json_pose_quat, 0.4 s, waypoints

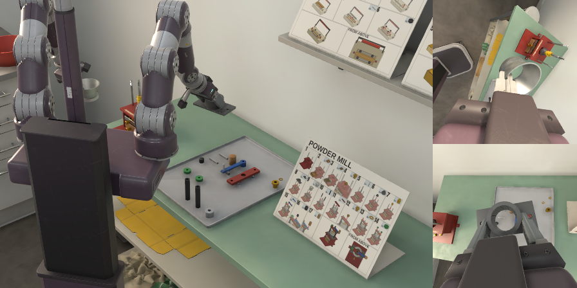R 512 -266 1160, 59 -26 -76, -42 -91 -1, 68. L 461 217 1174, 33 -14 -93, 85 -39 36, 4. Base. Camera -1560 -715 2276, 83 18 -52, 21 -98 0
{"right": {"position": [0.512, -0.266, 1.160], "rotation": [0.071, 0.918, -0.201, 0.336], "gripper": 0.068}, "left": {"position": [0.461, 0.217, 1.174], "rotation": [0.150, 0.828, 0.531, 0.100], "gripper": 0.004}, "base": [0.000, 0.000, 0.000]}

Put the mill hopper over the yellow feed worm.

{"right": {"position": [0.513, -0.262, 1.162], "rotation": [0.075, 0.917, -0.205, 0.334], "gripper": 0.058}, "left": {"position": [0.463, 0.221, 1.173], "rotation": [0.152, 0.827, 0.532, 0.099], "gripper": 0.000}, "base": [0.043, 0.083, -0.067]}
